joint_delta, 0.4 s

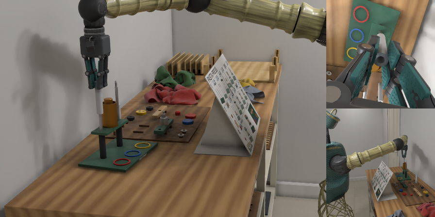R joints 107 23 74 63 -72 -89 -17, 946 -129 267, 0 0 -100, 82 -57 0, 16. Torso joints 675. Base. Camera 1097 1525 643, -20 -94 -27, -97 22 -4

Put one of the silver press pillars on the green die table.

R475507493517486530509492
